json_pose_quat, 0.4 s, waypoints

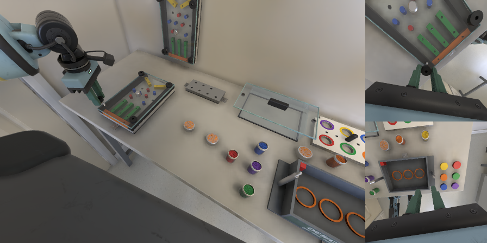R 373 -366 182, 0 0 -100, 0 -100 0, 26. L 428 437 70, 0 1 -100, -93 -38 0, 24. Base. Camera 209 30 429, 55 24 -80, 40 -91 0
{"right": {"position": [0.373, -0.366, 0.182], "rotation": [0.000, 1.000, 0.000, 0.002], "gripper": 0.026}, "left": {"position": [0.428, 0.437, 0.070], "rotation": [0.003, -0.830, 0.558, 0.001], "gripper": 0.024}, "base": [0.000, 0.000, 0.000]}

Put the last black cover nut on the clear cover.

{"right": {"position": [0.373, -0.367, 0.182]}, "left": {"position": [0.431, 0.431, 0.066], "rotation": [-0.003, -0.830, 0.558, -0.001], "gripper": 0.016}}
